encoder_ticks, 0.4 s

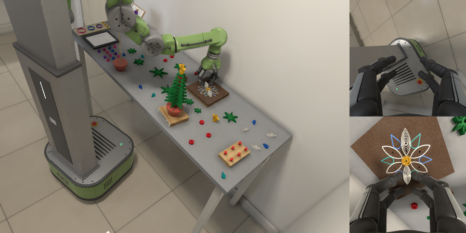R joints 36 2 32 64 138 121 -35, 432 -459 816, 0 0 -100, -73 68 0, 20, tips 18 -19 147, 18 17 146, -18 15 145, -18 -16 145. L joints 100 -14 10 41 135 62 -45, -29 273 523, -33 -26 -91, 54 74 -41, 50, tips 18 33 147, 18 -33 147, -18 -33 147, -18 33 147. Torso joints 762. Base. Camera -560 -852 1630, 60 32 -73, 59 -80 13
2463,2071,2410,2780,3621,3426,1649,20,18,-19,147,18,17,146,-18,15,145,-18,-16,145,3190,1890,2167,2512,3588,2752,1540,50,18,33,147,18,-33,147,-18,-33,147,-18,33,147,762,0,0,2048

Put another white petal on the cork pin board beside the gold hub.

2464,2066,2423,2784,3610,3445,1637,22,18,-19,147,18,19,146,-18,18,146,-18,-18,146,3190,1891,2167,2512,3588,2751,1540,50,18,33,147,18,-33,147,-18,-33,147,-18,33,147,762,0,0,2048
